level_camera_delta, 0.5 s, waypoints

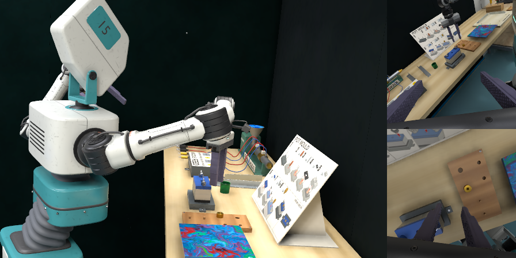R 119 467 1489, 0 100 1, -45 1 -90, 44. L -311 294 1827, 77 48 -43, -57 22 -79, 128. Base. Camera 1493, 2 19 98, 100 -8 0

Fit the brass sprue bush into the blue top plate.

R518556444500526500500 L500500500500500500500 B500500500
